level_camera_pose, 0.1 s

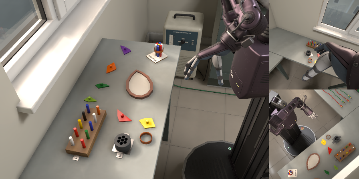R 178 533 579, -14 90 -42, -95 0 31, 81, tips 13 -10 103, 18 89 104, 3 90 105, -11 90 102, -24 88 86. Base. Camera 874, -4 70 71, 100 5 0
R544633395486590458405500531081t500500500i500500500m500500500r500500500l500500500 B500500500

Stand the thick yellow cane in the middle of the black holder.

R544639395
